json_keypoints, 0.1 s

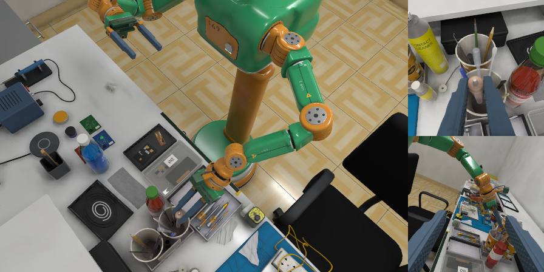R 328 -102 351, 2 100 -7, 95 0 32, 80. L 530 277 182, 74 -6 -67, -8 -100 0, 20. Camera 644 450 1030, -34 -32 -89, -74 67 4
{"right": {"points": [325.1, -221.5, 360.1, 280.3, -102.0, 335.4, 375.0, -101.7, 367.4]}, "left": {"points": [441.1, 284.4, 262.1, 528.0, 256.9, 181.6, 531.3, 296.6, 181.4]}}

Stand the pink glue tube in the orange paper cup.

{"right": {"points": [325.4, -221.5, 359.8, 280.4, -102.0, 335.3, 375.1, -101.7, 367.4]}, "left": {"points": [440.3, 284.5, 231.0, 527.2, 259.5, 150.2, 530.0, 294.5, 150.0]}}
